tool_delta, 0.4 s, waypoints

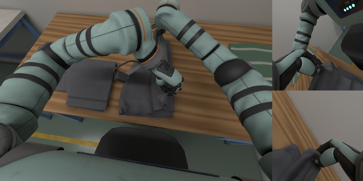R 116 396 522, 16 97 16, 1 -16 99, 0, tips 15 36 103, 19 49 105, 4 48 105. L 89 314 143, 12 99 -5, -92 13 38, 0, tips 15 -37 103, 19 -49 106, 3 -44 104. Base. Head 8 55. Camera 1302, -2 91 42, 100 2 0

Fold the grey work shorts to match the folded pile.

R514501506497495499500t501525486i497480490m500491496 L510533523504501504500t502475486i497523489m501507496 B500500500
